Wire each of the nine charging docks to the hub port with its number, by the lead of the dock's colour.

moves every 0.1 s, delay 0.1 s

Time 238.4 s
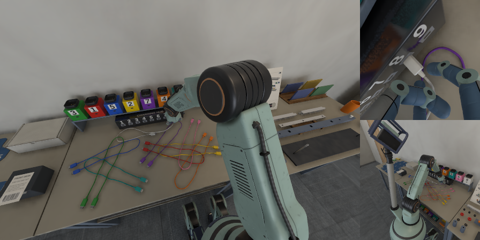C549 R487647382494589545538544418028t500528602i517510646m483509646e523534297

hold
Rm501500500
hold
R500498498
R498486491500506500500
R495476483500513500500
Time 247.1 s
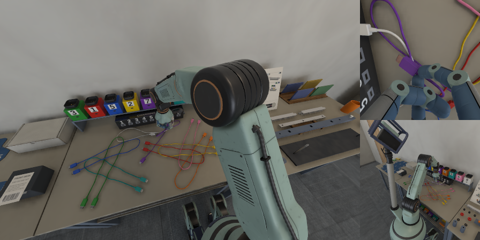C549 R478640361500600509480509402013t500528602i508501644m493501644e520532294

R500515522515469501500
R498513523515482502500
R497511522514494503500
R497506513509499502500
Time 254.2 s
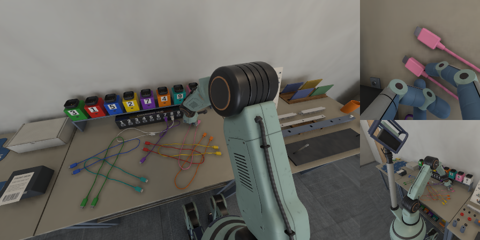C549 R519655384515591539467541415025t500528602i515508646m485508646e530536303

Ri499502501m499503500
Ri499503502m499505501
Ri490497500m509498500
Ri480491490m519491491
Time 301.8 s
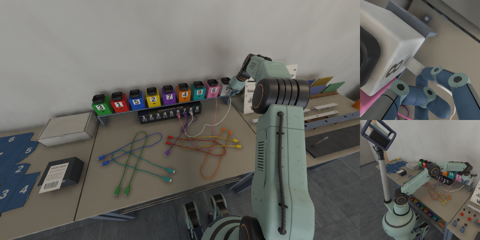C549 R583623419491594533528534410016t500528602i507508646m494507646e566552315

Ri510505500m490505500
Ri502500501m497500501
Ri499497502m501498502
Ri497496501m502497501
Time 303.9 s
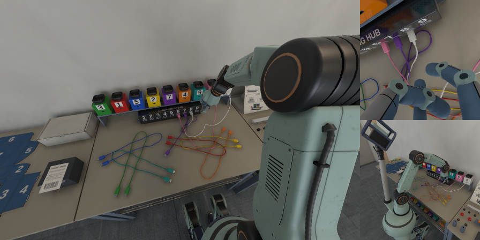C549 R529622379471592524574538444026t500528602i515509647m485509647e546522288

R451516465499479501500
R452522466499481501500
R454526467500483502500
R458530469500487502500
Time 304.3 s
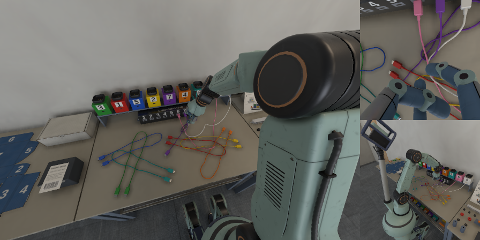C549 R508629364464592514587539469026t500528602i515509647m485509647e541520285

R464532474499491501500
R476532483
R487529490
R495517496
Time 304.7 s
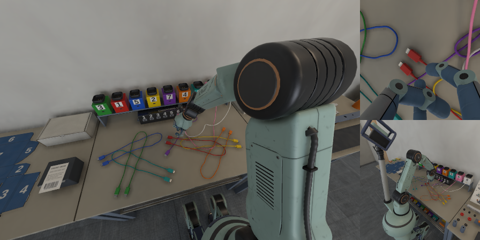C549 R493642353461592508590540481026t500528602i515509647m485509647e536523289

R499505499
R500500500
hold
R499502501
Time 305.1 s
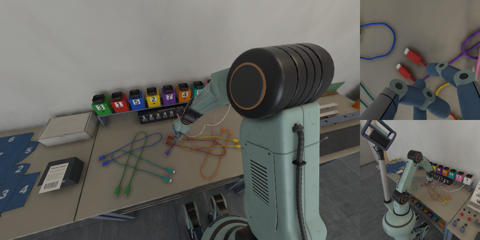C549 R491647351461592508590540481026t500528602i515509647m485509647e534525291

R494509501
R489515501501501500500
R489517501
R493514500
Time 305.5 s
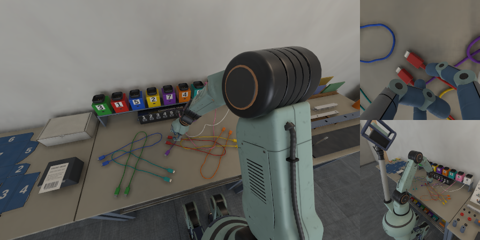C549 R488650352461591509589540480026t500528602i515509647m485509647e533527293

R498511500
R500508500
hold
hold
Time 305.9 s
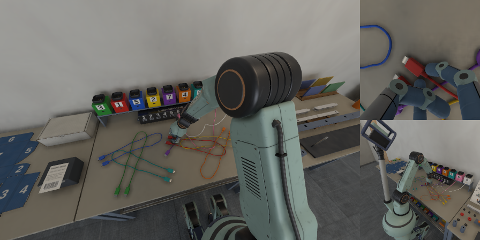C549 R487655352461591509589540480026t500528602i515509646m485508646e531530296

Rm500502501
hold
Ri491495499m510496499
Ri481490491m520490490
Rm519491489
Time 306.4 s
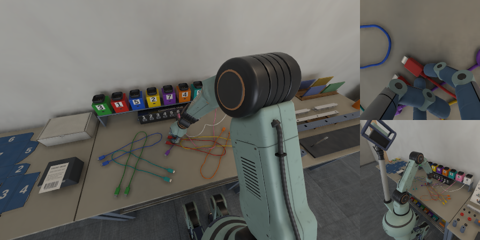C549 R487655352461591509589540480019t500528602i511506646m490506646e531530296

Rm514494491
R500500500i487498494m513498493
Ri487499494m513499494
hold
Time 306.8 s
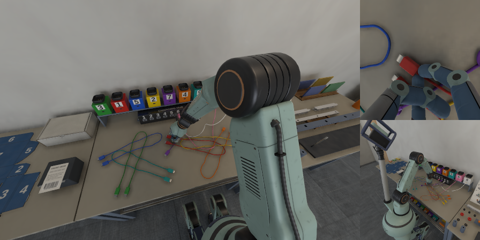C549 R487656352461591509589540480013t500528602i509501645m493501644e531530296

Rm512499494
hold
hold
R497488501500494500500
R493478501500486500500
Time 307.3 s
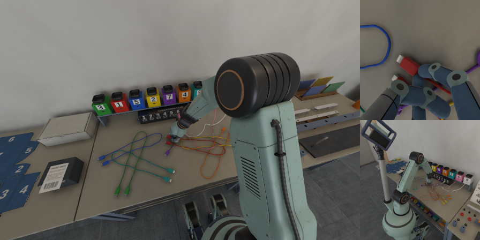C549 R487655352461591509590540481013t500528602i509501645m493501644e531530296

R490479501500476500500
R488485502499466499500
R488490503499462499500
R487493502500460500500
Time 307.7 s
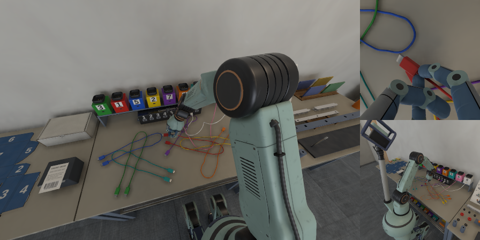C549 R482647352461592493590539518013t500528602i509501645m493501644e530530296

R487495501500460500500
R488496502500461500500
R488497502500462500500
R488498501500461500500
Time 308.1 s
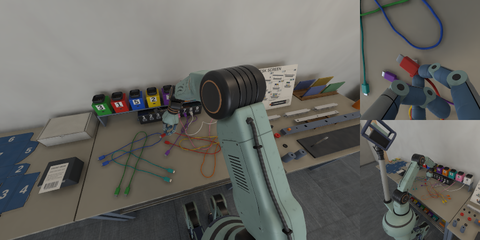C549 R477644352472592472564539566013t500528602i509501645m493501644e525538303

R488498501500461500500
R488498501500461500500
R488498501500461500500
R489499501500461500500
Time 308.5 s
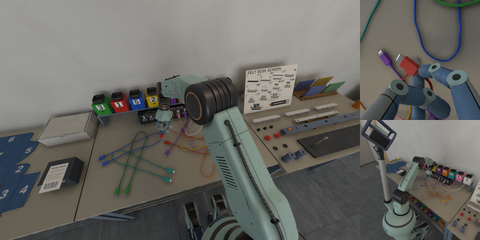C549 R473643353492592462517539591013t500528602i509501645m493501644e517548307

R489499501500461500500
R489499501500461500500
R489500501501461500500
R489500501501461500500
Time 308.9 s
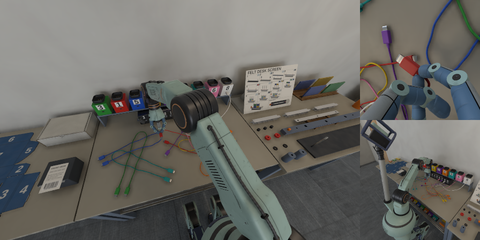C549 R469643353515592465463538585013t500528602i509501645m493501644e508557308

R490499501500461500500
R490500500500461500500
R489500500501461500500
R489500500500460500500
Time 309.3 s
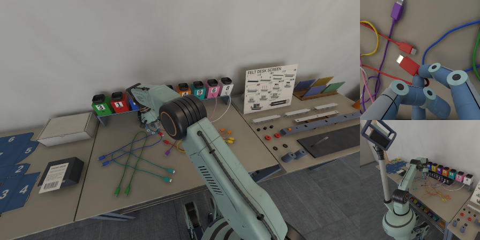C549 R465643354531593479422538551013t500528602i509501645m493501644e500560305

R490500501500461501500
R490500501500461501500
R490500500500461500500
R489501500500460500500
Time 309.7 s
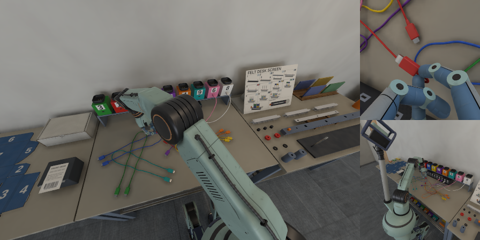C549 R461643355537593500407537499013t500528602i509501645m493501644e497555300

R489501501500460501500
R489501501500461501500
R489501501500461501500
R489501501500461501500
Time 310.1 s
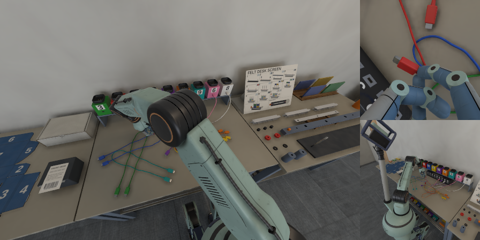C549 R456644356530593521424536447011t500528602i507501644m494501644e497548294

R489502503500462501500
R489502504500461500500
R488503506500460500500
R488503507499461500500
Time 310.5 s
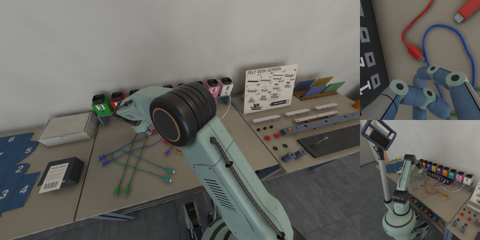C549 R450644358513593534466536413010t500528602i506500643m495501643e500542291

R489504510499462501500
R489505513500463501500
R490506517500474500500
R492506519500487500500
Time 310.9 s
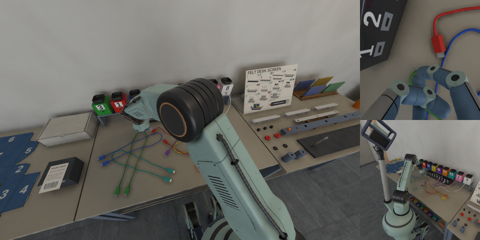C549 R445646363494593535516536408010t500528602i506500643m495502643e503540292

R495504513
hold
hold
hold
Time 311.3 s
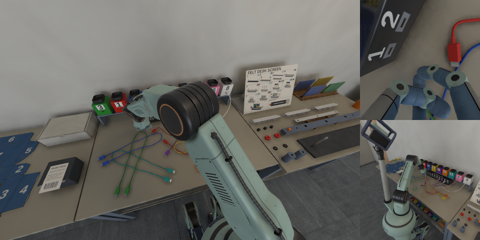C549 R443648367492594534522535409010t500528602i506500643m495502643e503544295

Ri508508503m492506504
Ri509508503m490507504
Rm491506503
hold
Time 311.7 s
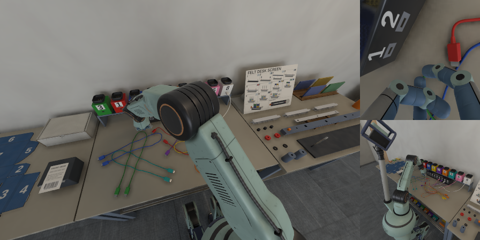C549 R443648367491593534522536409021t500528602i512507646m488507646e503544295

hold
hold
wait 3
R505498505485504496500
R509497508472511494500
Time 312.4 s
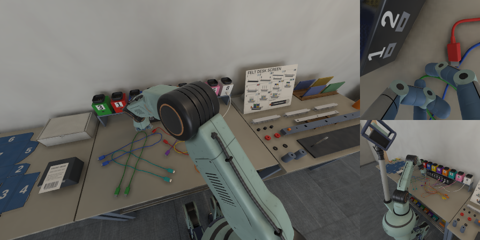C549 R443648367491593534522536409026t500528602i515508647m485509647e503544295

R509498506472522498500
R510497503479533500500
R510497502486538501500
R510498502490540502500
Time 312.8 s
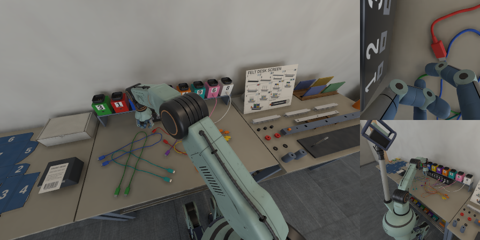C549 R448646368499600499492499400026t500528602i515508647m485509647e501558305

R510498502493541503500
R510498501495542503500
R509498500496542503500
R508498499498542503500
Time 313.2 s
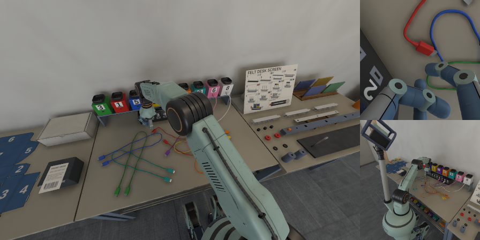C549 R451645369491599490436487424026t500528602i515508647m485509647e505558308

R508498499499542502500
R507498498499542501500
R506498498500542500500
R505497498500542499500
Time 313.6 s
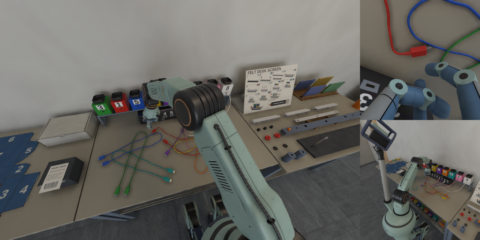C549 R455645368483598496404483477026t500528602i515508647m485509647e510550305

R505497497500542499500
R505498498500542499500
R504498498499542498500
R503498499498542497500
